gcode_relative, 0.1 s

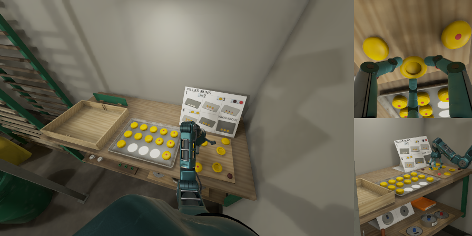R 438 274 858, 0 0 -100, -98 21 0, 51, tips 0 -33 152, 30 17 152, -29 17 152. Base. Head 47 45. Camera 85 60 1518, 48 52 -71, 74 -68 0

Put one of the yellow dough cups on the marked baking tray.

G91 G1 X-12.9 Y14.1 Z7.8 A0.1 B-0.1 C2.3 S36.2
